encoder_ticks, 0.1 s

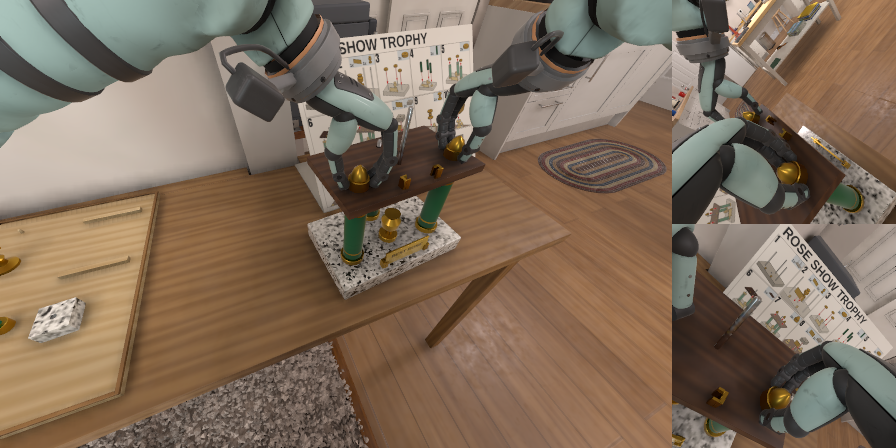R joints 123 74 -66 105 113 -96 77, 621 -161 192, -1 -1 -100, 97 24 -1, 23, tips 12 20 105, 20 55 105, 5 57 105. L joints 125 51 -63 96 128 -83 27, 554 -28 191, 0 1 -100, -29 96 1, 23, tips 13 -21 104, 20 -56 105, 5 -56 105. Torso joints 44. Base. Head 0 21. Camera 319 0 369, 67 0 -74, 0 -100 0
3445,2894,1302,3247,3336,954,2922,23,12,20,105,20,55,105,5,57,105,3465,2632,1335,3135,3510,1108,2354,23,13,-21,104,20,-56,105,5,-56,105,44,0,0,2048,2047,2292

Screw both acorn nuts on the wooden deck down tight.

3352,2899,1403,3182,3439,1037,2527,25,12,20,105,20,58,105,5,58,105,3548,2657,1241,3211,3383,1136,2681,24,14,-20,105,20,-58,105,5,-56,105,44,0,0,2048,2048,2292
